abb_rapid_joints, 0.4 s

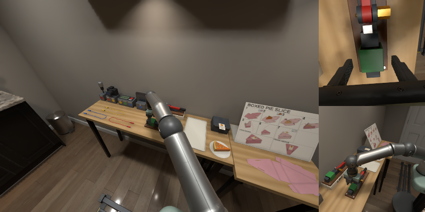R joints -44 62 -10 43 9 75 126, 586 458 77, 0 0 -100, -100 0 0, 76. Torso joints 503. Camera 14 180 688, 75 28 -60, 35 -94 0
MoveAbsJ [-43.6,62.5,-10.2,42.7,9.3,75.0,126.4], vmax, fine, tool0;
g_MoveTo 75.9;
Set_torso [502.5];

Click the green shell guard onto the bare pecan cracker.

MoveAbsJ [-44.0,52.5,-10.8,48.7,8.7,79.0,125.7], vmax, fine, tool0;
